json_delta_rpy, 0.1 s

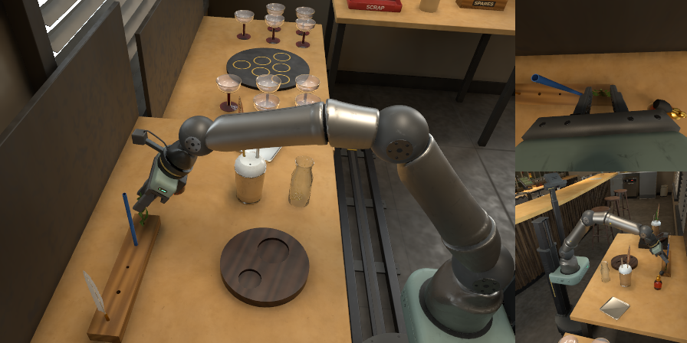R 772 -65 971, 60 4 -80, 7 -100 0, 33. Base. Camera 504 571 1653, 2 -74 -67, -100 -7 4

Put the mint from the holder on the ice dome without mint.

{"arm": {"position": {"x": 0.0, "y": 0.0, "z": 6.0}, "grip": 0.27}}
